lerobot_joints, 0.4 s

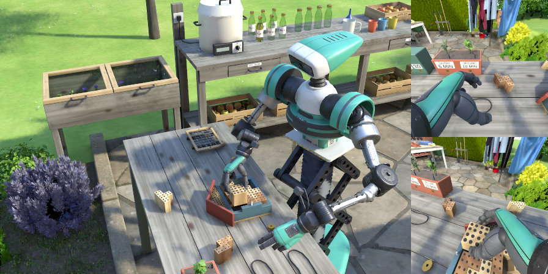R joints 41 15 -47 110 12 -84 81, 515 47 137, 13 49 -86, 96 -29 -2, 54, tips 16 11 125, 24 80 125, 7 80 125, -10 43 56, -22 42 51. L joints 46 56 -28 73 92 -59 7, 605 351 147, 1 -58 -81, -100 -1 -1, 73, tips 15 -2 124, 24 -90 125, 6 -91 125, -10 -40 66, -21 -39 60. Torso joints 278. Base. Camera 1414 1174 1263, -48 -71 -52, -82 57 -4
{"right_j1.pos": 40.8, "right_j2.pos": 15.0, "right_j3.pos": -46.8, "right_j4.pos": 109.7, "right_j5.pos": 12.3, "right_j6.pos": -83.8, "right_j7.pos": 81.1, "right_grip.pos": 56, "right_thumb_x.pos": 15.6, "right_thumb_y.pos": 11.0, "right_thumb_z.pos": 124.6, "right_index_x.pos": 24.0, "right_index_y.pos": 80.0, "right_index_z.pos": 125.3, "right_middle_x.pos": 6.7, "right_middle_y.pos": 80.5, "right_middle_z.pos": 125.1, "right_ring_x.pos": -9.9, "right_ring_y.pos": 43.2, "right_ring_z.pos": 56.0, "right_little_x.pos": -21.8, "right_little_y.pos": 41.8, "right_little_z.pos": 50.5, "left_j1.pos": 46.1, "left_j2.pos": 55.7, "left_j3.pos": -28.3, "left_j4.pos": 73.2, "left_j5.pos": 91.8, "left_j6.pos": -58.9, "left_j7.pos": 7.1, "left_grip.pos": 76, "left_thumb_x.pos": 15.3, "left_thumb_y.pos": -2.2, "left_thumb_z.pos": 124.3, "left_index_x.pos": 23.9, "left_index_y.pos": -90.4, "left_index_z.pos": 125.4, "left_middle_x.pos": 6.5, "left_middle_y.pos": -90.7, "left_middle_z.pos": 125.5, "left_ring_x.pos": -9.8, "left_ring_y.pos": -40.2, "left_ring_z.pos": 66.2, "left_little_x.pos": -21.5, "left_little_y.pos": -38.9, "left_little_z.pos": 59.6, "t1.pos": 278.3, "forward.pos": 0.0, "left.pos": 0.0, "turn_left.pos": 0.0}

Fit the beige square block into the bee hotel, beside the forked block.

{"right_j1.pos": 41.0, "right_j2.pos": 14.8, "right_j3.pos": -47.0, "right_j4.pos": 109.2, "right_j5.pos": 12.3, "right_j6.pos": -84.1, "right_j7.pos": 80.8, "right_grip.pos": 41, "right_thumb_x.pos": 17.0, "right_thumb_y.pos": 26.9, "right_thumb_z.pos": 123.3, "right_index_x.pos": 23.4, "right_index_y.pos": 72.0, "right_index_z.pos": 124.3, "right_middle_x.pos": 6.4, "right_middle_y.pos": 73.5, "right_middle_z.pos": 123.9, "right_ring_x.pos": -10.1, "right_ring_y.pos": 42.7, "right_ring_z.pos": 55.9, "right_little_x.pos": -21.0, "right_little_y.pos": 41.0, "right_little_z.pos": 51.0, "left_j1.pos": 46.1, "left_j2.pos": 55.7, "left_j3.pos": -28.2, "left_j4.pos": 73.2, "left_j5.pos": 91.8, "left_j6.pos": -58.9, "left_j7.pos": 7.1, "left_grip.pos": 77, "left_thumb_x.pos": 15.5, "left_thumb_y.pos": -2.4, "left_thumb_z.pos": 124.3, "left_index_x.pos": 23.8, "left_index_y.pos": -90.6, "left_index_z.pos": 125.4, "left_middle_x.pos": 6.4, "left_middle_y.pos": -90.4, "left_middle_z.pos": 125.5, "left_ring_x.pos": -9.8, "left_ring_y.pos": -39.9, "left_ring_z.pos": 65.6, "left_little_x.pos": -21.3, "left_little_y.pos": -38.8, "left_little_z.pos": 59.6, "t1.pos": 278.3, "forward.pos": 0.0, "left.pos": 0.2, "turn_left.pos": 0.0}
